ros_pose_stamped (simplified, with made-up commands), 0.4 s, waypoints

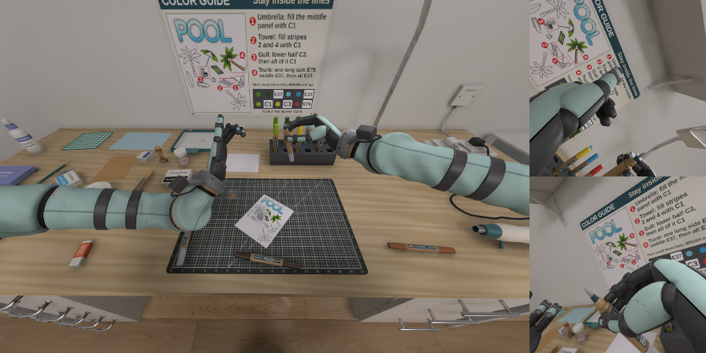R 643 -57 220, 3 97 -25, 97 4 25, 11, tips 12 26 105, 20 49 105, 5 49 106. L 607 36 236, 18 -87 46, -95 -28 -15, 0, tips 54 -80 67, 19 -57 82, 4 -59 87. Base. Head 0 23. Camera 275 -1 432, 72 0 -69, 0 -100 0
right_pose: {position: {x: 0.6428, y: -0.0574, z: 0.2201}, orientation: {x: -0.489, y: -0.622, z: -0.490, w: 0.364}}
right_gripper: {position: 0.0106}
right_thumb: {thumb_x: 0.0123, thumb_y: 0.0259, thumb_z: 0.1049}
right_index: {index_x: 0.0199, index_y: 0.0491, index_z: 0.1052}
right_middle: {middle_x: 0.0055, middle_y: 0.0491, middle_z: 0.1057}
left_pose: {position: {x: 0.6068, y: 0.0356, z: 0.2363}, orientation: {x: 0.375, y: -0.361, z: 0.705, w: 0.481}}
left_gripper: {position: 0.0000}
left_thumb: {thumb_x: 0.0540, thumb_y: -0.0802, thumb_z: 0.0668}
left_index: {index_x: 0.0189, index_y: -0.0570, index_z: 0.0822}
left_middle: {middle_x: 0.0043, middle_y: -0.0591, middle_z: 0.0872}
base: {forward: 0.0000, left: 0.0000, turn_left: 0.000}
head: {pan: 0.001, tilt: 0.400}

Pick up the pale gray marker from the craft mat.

right_pose: {position: {x: 0.6219, y: -0.0173, z: 0.2472}, orientation: {x: -0.549, y: -0.487, z: -0.562, w: 0.381}}
right_gripper: {position: 0.0000}
right_thumb: {thumb_x: 0.0135, thumb_y: 0.0439, thumb_z: 0.0989}
right_index: {index_x: 0.0190, index_y: 0.0421, index_z: 0.1027}
right_middle: {middle_x: 0.0044, middle_y: 0.0403, middle_z: 0.1017}
left_pose: {position: {x: 0.6067, y: 0.0361, z: 0.2362}, orientation: {x: 0.375, y: -0.361, z: 0.705, w: 0.481}}
left_thumb: {thumb_x: 0.0542, thumb_y: -0.0800, thumb_z: 0.0668}
left_index: {index_x: 0.0188, index_y: -0.0573, index_z: 0.0821}
left_middle: {middle_x: 0.0043, middle_y: -0.0586, middle_z: 0.0867}
base: {forward: 0.0000, left: 0.0001, turn_left: 0.000}
